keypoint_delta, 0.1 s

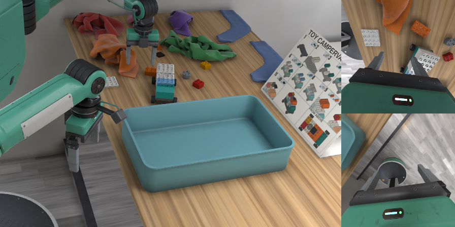R -129 798 949, 0 100 0, -28 0 -96, 110. L -19 918 1633, -1 100 -1, 99 1 15, 80. Base. Camera 1025, 6 57 82, 99 -10 0

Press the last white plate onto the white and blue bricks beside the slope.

R501501500499500500499500500 L438522498497500508501500491 B500500500
